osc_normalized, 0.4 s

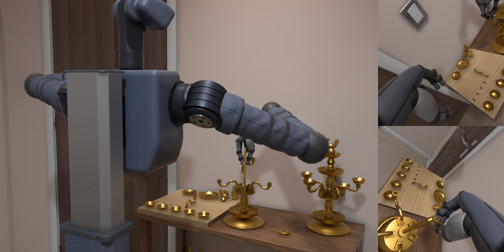R 524 -186 225, 3 0 -100, 33 94 1, 3, tips 15 37 124, 24 54 126, 6 55 125, -10 43 55, -22 42 51. L 460 220 343, 0 0 -100, -86 50 0, 47, tips 15 -16 124, 24 -78 126, 7 -77 125, -10 -40 66, -22 -39 59. Base. Camera -876 -654 529, 89 45 -12, 45 -89 0

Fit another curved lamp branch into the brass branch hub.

[-0.059, -0.138, -0.041, -0.009, -0.001, -0.016, 1.00, 0.000, 0.000, 0.000, 0.000, 0.000, 0.000, 0.000, 0.000, 0.000, 0.000, 0.000, 0.000, 0.000, 0.000, 0.000, 0.000, 0.000, 0.000, 0.000, 0.000, 0.000, 0.02, 0.000, 0.000, 0.000, 0.000, 0.000, 0.000, 0.000, 0.000, 0.000, 0.000, 0.000, 0.000, 0.000, 0.000, 0.000, 0.000, 0.000, 0.000]
